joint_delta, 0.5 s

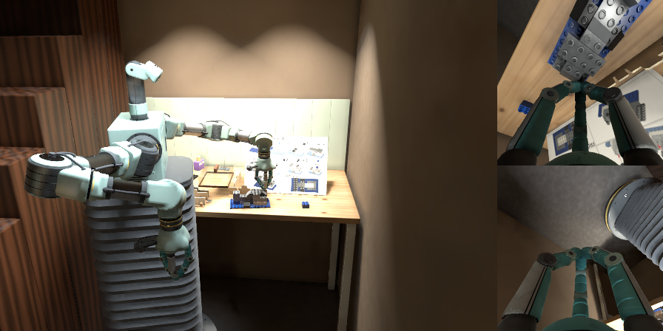R joints 67 124 -82 134 -114 86 84, 148 -519 169, 1 0 -100, 14 99 0, 0, tips 0 -6 146, 7 5 146, -6 5 146. L joints 69 41 -74 90 -142 111 159, 535 246 81, 1 -1 -100, -85 52 -1, 0, tips 0 7 147, 6 -3 147, -7 -3 147. Torso joints 409. Base. Camera 226 -1427 810, 13 93 -34, 99 -14 -1

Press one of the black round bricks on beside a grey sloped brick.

R500501500500501500499500t500504499i495499498m504497497 L520504497509505521496505t500486493i482509488m517509490 B500500500
